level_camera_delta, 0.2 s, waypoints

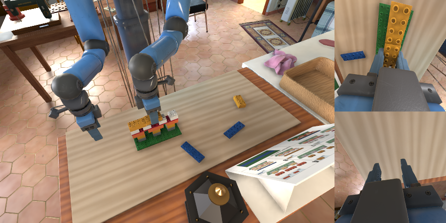R -307 535 384, 0 100 0, 38 0 -93, 48. L -92 513 422, 0 100 0, -37 0 93, 30. Base. Camera 1432, -6 75 66, 100 7 0

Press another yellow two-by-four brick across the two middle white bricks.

R500499500500502499500 L500505501500499500470 B500500500
